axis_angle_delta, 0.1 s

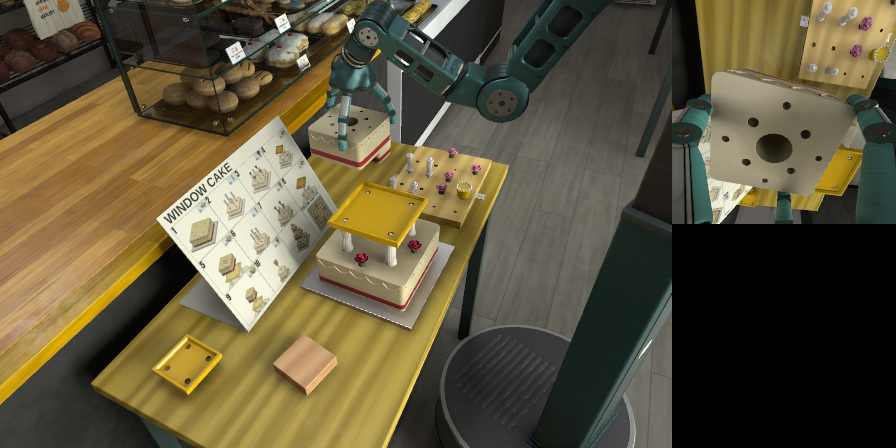R 474 216 243, 1 0 -100, -100 -1 -1, 148, tips 0 -87 150, 74 43 151, -74 43 151. Base. Camera -256 841 782, 61 -46 -65, -65 -76 -7

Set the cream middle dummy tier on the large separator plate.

position: -5.3 2.6 -0.5; rotation: 0.00 0.00 1.00 1.5; gripper: 14.0; thumb: 0.1 1.5 0.4; index: -2.5 -1.6 0.7; middle: 2.4 -1.2 0.6
base: 0.0 0.0 0.0
